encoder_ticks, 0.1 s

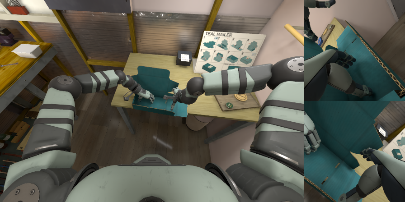R joints 113 32 54 123 54 28 10, 472 -121 969, -4 22 -98, 98 -19 -9, 81, tips 13 -31 89, 18 110 90, 4 111 91, -10 111 87. L joints 91 21 61 74 31 -31 -121, 514 42 889, 0 0 -100, 11 99 0, 70, tips 12 2 105, 18 -81 106, 3 -81 105, -10 -82 102. Torso joints 804. Base. Head 0 58. Camera 125 0 1522, 53 0 -85, 0 -100 0
3338,2412,2668,3442,2667,2371,2161,81,13,-31,89,18,110,90,4,111,91,-10,111,87,3080,2290,2744,2887,2403,1698,673,70,12,2,105,18,-81,106,3,-81,105,-10,-82,102,804,0,0,2048,2048,2707

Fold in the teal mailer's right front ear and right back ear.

3349,2417,2635,3396,2685,2308,2072,81,13,-31,89,18,110,90,4,111,90,-11,112,87,3054,2278,2732,2859,2383,1697,661,70,12,2,105,18,-81,106,3,-81,105,-10,-82,103,803,0,0,2048,2049,2707
